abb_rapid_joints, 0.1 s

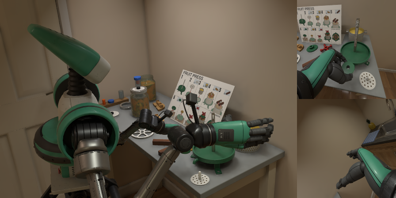R joints -3 47 48 129 -122 55 -93, 469 -426 411, 80 58 -15, 59 -81 7, 96, tips 15 -12 123, 21 106 124, 4 106 125, -13 107 122, -28 104 102. L joints 21 6 -48 126 -23 -102 92, 435 -16 119, 36 -40 -84, -75 -66 0, 25, tips 15 -19 124, 15 -73 125, 6 -45 63, -10 -42 56, -22 -41 51. Torso joints 280. Base. Camera -12 -1137 820, 25 90 -36, 95 -29 -8
T_ROB_R: MoveAbsJ [-3.1,46.6,47.9,128.8,-121.6,55.2,-93.1], vmax, fine, tool0;
T_ROB_R: g_MoveTo 96.0;
T_ROB_R: Set_thumb [15.0,-12.0,123.1];
T_ROB_R: Set_index [21.1,105.7,124.2];
T_ROB_R: Set_middle [4.0,106.3,125.3];
T_ROB_R: Set_ring [-12.5,106.7,121.6];
T_ROB_R: Set_little [-28.1,104.4,102.2];
T_ROB_L: MoveAbsJ [21.2,6.1,-48.0,125.6,-22.6,-102.0,92.2], vmax, fine, tool0;
T_ROB_L: g_MoveTo 25.2;
T_ROB_L: Set_thumb [14.7,-19.0,124.3];
T_ROB_L: Set_index [14.5,-73.4,125.0];
T_ROB_L: Set_middle [6.1,-45.0,62.6];
T_ROB_L: Set_ring [-10.4,-42.2,56.0];
T_ROB_L: Set_little [-21.9,-41.2,50.7];
Set_torso [280.1];
Set_base [0.0,0.0,0.0];

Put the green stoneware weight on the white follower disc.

T_ROB_R: MoveAbsJ [-3.0,46.7,47.9,128.9,-121.6,55.2,-93.0], vmax, fine, tool0;
T_ROB_L: MoveAbsJ [21.5,1.7,-53.0,117.4,-26.7,-99.1,97.4], vmax, fine, tool0;
T_ROB_L: g_MoveTo 10.1;
T_ROB_L: Set_thumb [15.9,-33.3,122.0];
T_ROB_L: Set_index [16.4,-58.7,122.1];
T_ROB_L: Set_middle [6.1,-45.0,62.5];
T_ROB_L: Set_ring [-10.6,-42.4,55.8];
T_ROB_L: Set_little [-21.5,-41.2,50.6];
Set_base [0.0,-0.2,0.0];
